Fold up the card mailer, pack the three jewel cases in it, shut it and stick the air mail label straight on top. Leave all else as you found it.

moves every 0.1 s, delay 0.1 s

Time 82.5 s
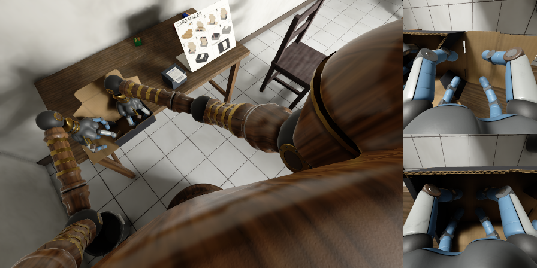C565 R403717374502600500400502506051t500463677i533500676m500533676r466500676e500641338 L367711342521596519497520402083t500551679i550499679m500449679r448500679e398665237

L503499503i502501501
L491498492500500500500
L485498485501499499500i502502500
L484498484501499499500m499499501
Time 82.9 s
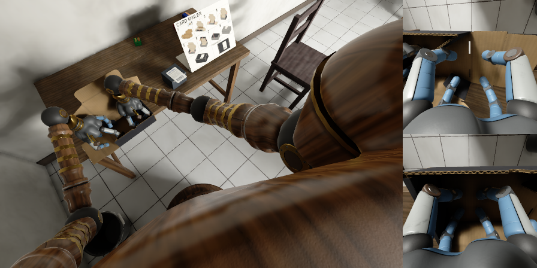C565 R403717374502600500400502506051t500463677i533500676m500533676r466500676e500641338 L368711342520596517496518402083t500551679i552498679m501449679r448500679e397664237

L483497483502500498500m499498501
L481496482502500498500
L480493476505500495500i500501500m500500499
L482490469509500490500i499500500
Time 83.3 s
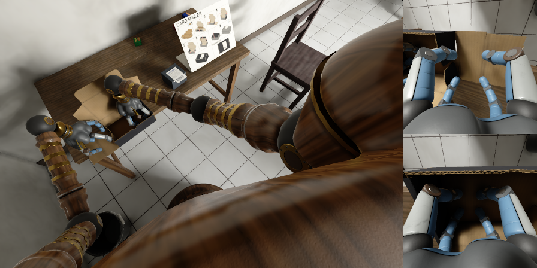C565 R403717374502600500400502506051t500463677i533500676m500533676r466500676e500641338 L360710335522595521498522402084t500551679i553500679m500447679r448500679e398665233

L486490465511500488500
L491492464512500487500t500497500i498500500m500501500r502500500
L498498464514499488500t500494500i493500500m500507501r505500500
L506505464515498490500t500494500i495500500m500510501r505500500
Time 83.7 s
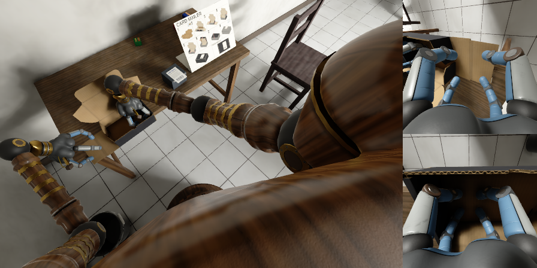C565 R403717374502600500400502506051t500463677i533500676m500533676r466500677e500641338 L354705320537586536503538407083t500551679i552500679m500448678r449500679e402668226

L515512464516497492500t500494500i495500500m500505500r505500500
L520516465516497493500i495500500m500505500r505500500
L522519466516497493500t500497499i497500499m500504499r503500499
L522522467516496493500t500493498i491500497m500511497r509500497
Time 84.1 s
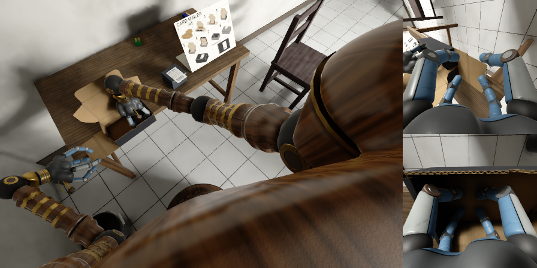C565 R403717374502600500400502506051t500463677i533500676m500533676r466500677e500641339 L360709305545568557513559420068t500543679i546500679m500456679r455500679e421673219

L515533475512495495500t500499500i498500500m500501500r502500500
L507545485507495496500t500501501
L501551493502495497500
L497551498500495499500t500502500
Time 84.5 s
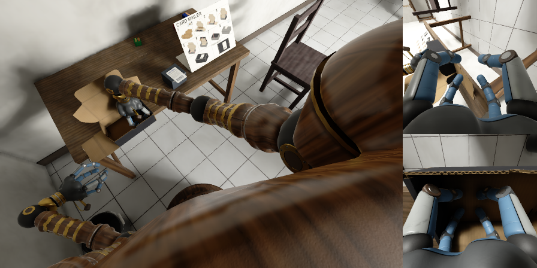C565 R403717375502600500400502506051t500463677i533500676m500533676r466500677e499641339 L366723294545551573524572435061t500541679i541500678m500460678r459500678e434674218

L498533500499497500500
L499511500m500499500
L500501500498499501500
hold
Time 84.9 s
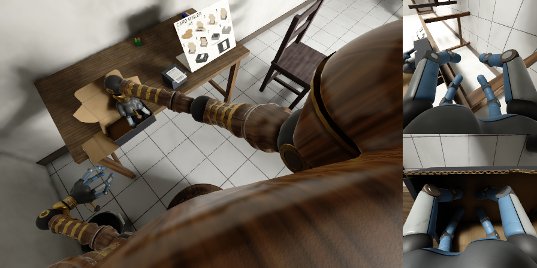C565 R403717375502600500400502506051t500463677i533500676m500533676r466500677e500641339 L365738294543550575528572436064t500542679i542500679m500459679r458500679e432674218

hold
hold
hold
L499500501
hold
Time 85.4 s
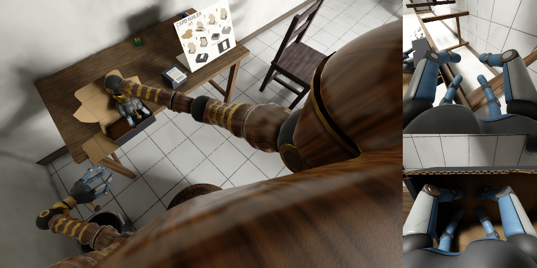C565 R403717375502600500400502506051t500463677i533500676m500533676r466500677e500641339 L365738294542551575528571436065t500542679i542500679m500458679r458500679e433674218

hold
hold
L493501509
L485502518501501499500
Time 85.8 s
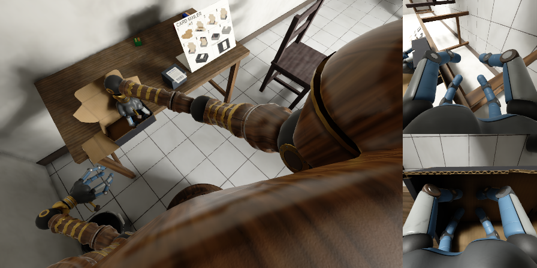C565 R403717375502600500400502506051t500463677i533500676m500533676r466500677e500641339 L365738294542551575528571436065t500542679i542500679m500458679r458500679e432674218

L484501522502502498500
L488498523501501498500
L501490522499500498500
L516483521
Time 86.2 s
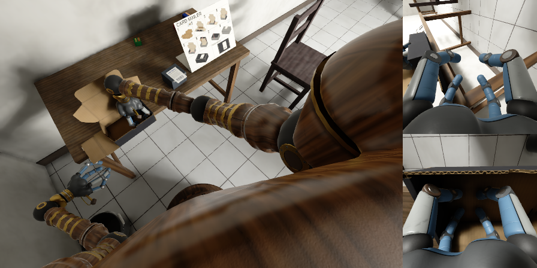C565 R403717375502600500400502506051t500463677i533500676m500533676r466500677e500641339 L358738303545548575529572436065t500543679i542500679m500458679r458500679e420673218

Rm500503502 L522480520499501499500
Rt500500501 L521480518500501500500
L517480516500501502500
Rm500504502 L515479515499502504500
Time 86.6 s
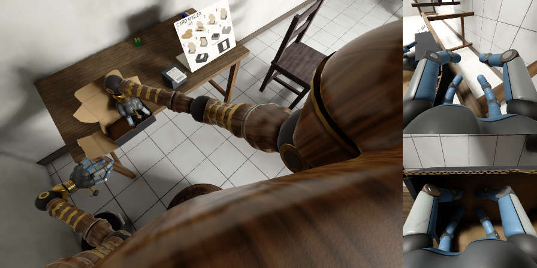C565 R403717374502600500400502506051t500463677i533500676m500533676r466500677e500641338 L365730312547549574529570435065t500543679i542500679m499458679r458500679e426674219

Rt500499501 L511475513497502508500
L508474511495502511500m501499500
Ri505500502r496500502 L505473512492502513500m502499500
L502472513489503513500
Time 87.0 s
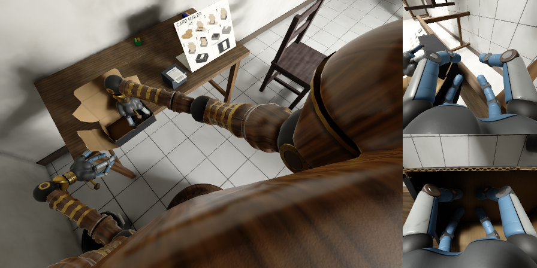C565 R403717375501600500400501506051t500463677i533500676m500533676r466500677e500641339 L370720317542558570520569431064t500543679i542500679m499459679r458500679e432674220

Rm500505502 L500473514488503513500m502498500
L498475515487502513500m502497500
L498477515486502512500
L497478515485501511500m501497501e469495507
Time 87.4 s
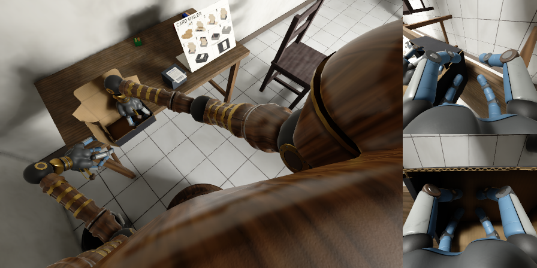C565 R403717374502600500400501506051t500463677i533500676m500533676r466500677e500641339 L370709323531577556504558418064t500543679i542500679m500459678r458500679e429674221

L496479517485500511500
L493480517484500510500
L494481519484500509500m500498501
L493482520484499509500
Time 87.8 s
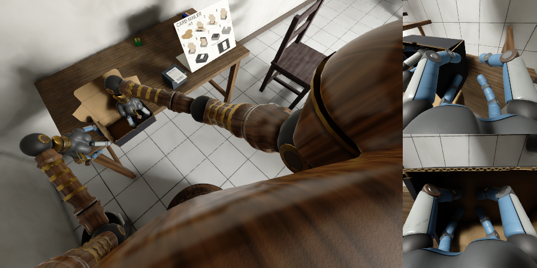C565 R403717374502600500400501506051t500463677i533500676m500533676r466500677e500641338 L367701329517592536496537407066t500543679i542500679m501457679r458500679e414671226

L494483521483499508500
Rm500504502 L497483521484499508500m500499500
L505485520487499506500
L512489518490499504500m500499500e469479524
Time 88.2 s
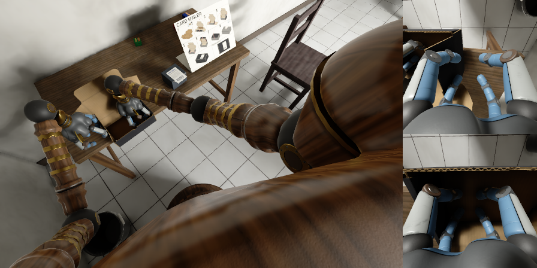C565 R403717374502600500400502506051t500463677i533499676m500533676r466499677e500641338 L364693337504599511495512401066t500543679i542500679m500457679r458500679e394663238

Ri504501502 L515497516494500503500m500499500e476483516
L514505513497500501500
L514512511
L510517508i502498501
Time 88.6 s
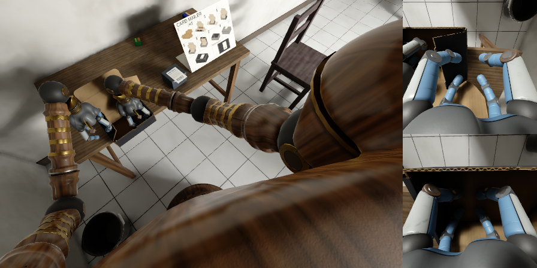C565 R403717374502600500400501506051t500463677i533500676m500533676r466499677e500641338 L369692343499600500495500400065t500543679i541501678m498458678r458500679e385656246

L505521503m502498501
L501523500i503498501m503498501
L502523500m503498501
L504523502
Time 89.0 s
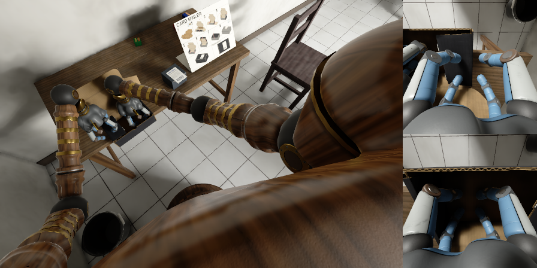C565 R403717374501600500400501506051t500463677i533500676m500533676r466500677e500641338 L371700345500600500495500400065t500543679i541500679m499458679r458500679e388658246

L503523502
L501523501i502501501
L499523499m499500500
L497521497i500502501
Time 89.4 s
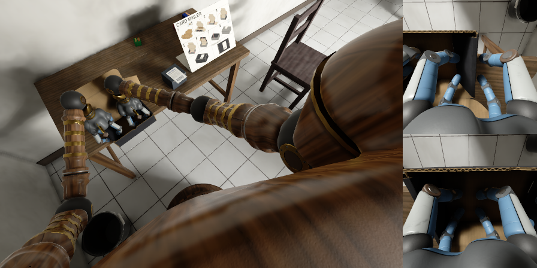C565 R403717374502600500400501506051t500463677i533500676m500533676r466500677e500641338 L372710346500600500495500400067t500543679i544498679m502456679r458500679e391659246

L498513497m498501500
Ri505500502 Li498502500
Lm498502499
Rm500505502 Li498502499
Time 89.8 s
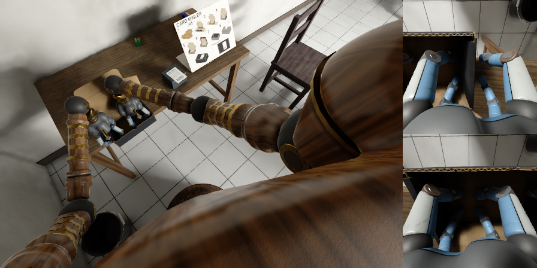C565 R403717374501600500400501506051t500463677i533500676m500533676r466500677e500641338 L372716345500600500495500400067t500543679i544499680m501456679r458500679e392660244

Lt500498500i497501499r502500500
L501498501t500497499i493501498m499505499r504500499
L502497502t500491497i483500494m500515495r514500495
Lt500483492i471500487m500527488r526500488
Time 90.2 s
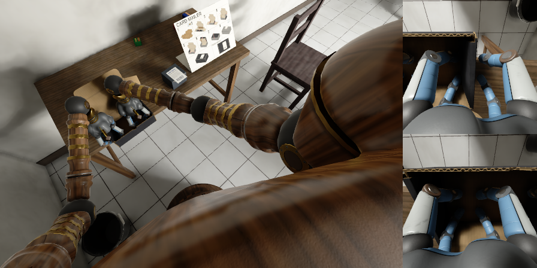C565 R403717374502600500400501506051t500463677i533500676m500533676r466500677e500641338 L372715345500600500495500400064t500541679i543500679m500457679r460500679e392660244

Lt500481491i470501485m500528486r527500486
L498501498t500483491i472501484m499527485r525500485
L496501496t500484491i474503484m497525485r526498484
L497501497i478504487m496521488r522497487
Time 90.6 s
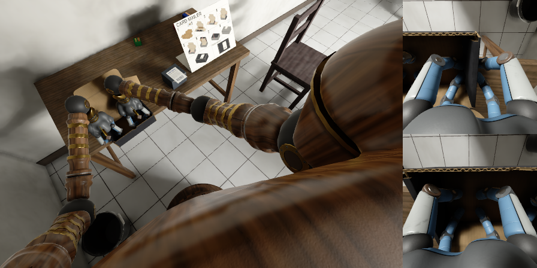C565 R403717374502600500400501506051t500463677i533500676m500533676r466500677e500641338 L372715346500600501495501400030t500527672i523496671m504477671r477503671e392660244

Rm500504502 Lt500487495i482504491m496517491r520496490
Ri504500502 L501500499t500491497i484502491m498515492r517496492
L501501499t500491497i483502490m498516491
L501502500499500500500i482503488m498517489r516495490
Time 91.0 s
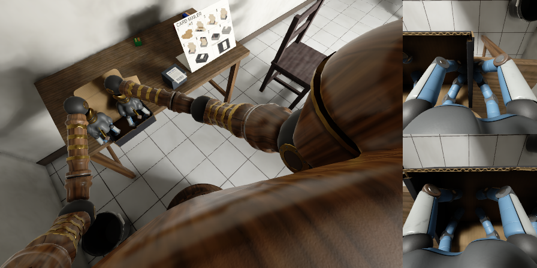C565 R403717374501600500400501506051t500463677i533500676m500533676r466500677e500641338 L371715345500600501495501400012t500518670i513497668m502486668r485504669e392660244

Lm499518488
Li482502487
Lr515494490
Li481502486m499518487
Lr515494491
hold
Lr514493491
Lm499519486
Lt500493496i480502485r514493492
Lm500519486
Lr513492492
Lm500520485
Li480502484
Li479502484
Lr512492493
Lm500520484r512491493
Lt500494497i479502483
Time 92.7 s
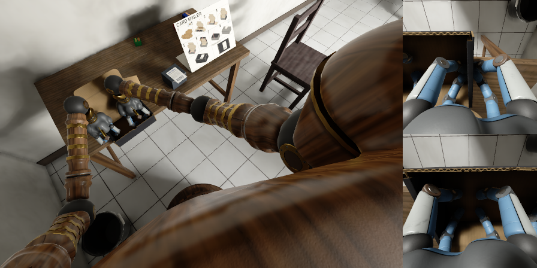C565 R403717374501600500400501506051t500463677i533500676m500533676r466500677e500641338 L371715345500600500495500400012t500518671i513497668m502486668r486504670e392660244

Lm501521484
hold
Li478502482m501521483r511491494
hold
Lr511490494
L501501499m501522482
L500500499t500496498i482502487m501517487r508493496
L500500498t500499499i494501496m500506496r503498499
L499500498t500501500i501500500m500499500r499500500
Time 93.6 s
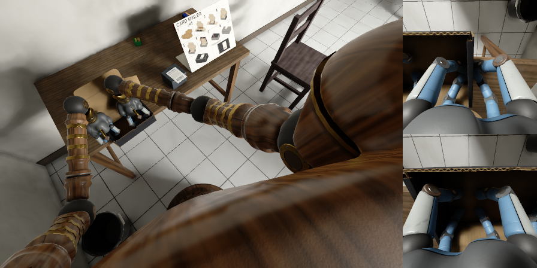C565 R403717374501600500400501506051t500463677i533500676m500533676r466500677e500641338 L371715345500600500495500400012t500518671i513497668m502486668r486504670e392660244

Lm500499500
Lt500502500i501501500m499499500r498500500
Lt500503500i502501500m499499500r497500500
Lt500508502i509502502m499492502r490500502
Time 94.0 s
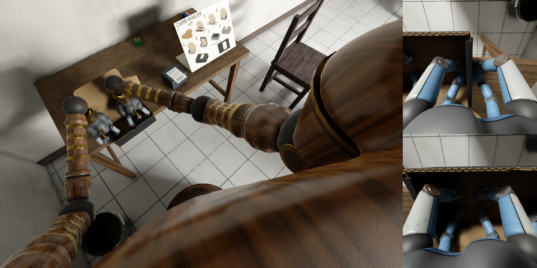C565 R403717374501600500400501506051t500463677i533500676m500533676r466500677e500641338 L370715344500600500495500400017t500520671i516496669m503484669r484504670e392660244

Lt500512505i518503507m498482507r484498506
Lt500513506i524504509m497477509r483497507
Lt500511505i517502507m498483507r486497506
Lt500507503i508501503m499492503r491498503
